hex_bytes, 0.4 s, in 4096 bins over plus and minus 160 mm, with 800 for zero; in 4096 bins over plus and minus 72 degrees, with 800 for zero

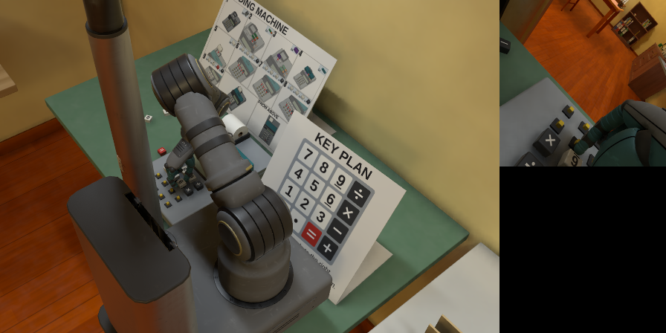R -155 1051 887, -1 100 -1, -80 -1 -60, 8, tips 13 26 103, 13 56 105, 5 37 53. Base. Camera 1101, 1 75 66, 100 -1 0

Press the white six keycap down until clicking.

7FB810742807804800D2D7FB7F0801800800800800800800800800800
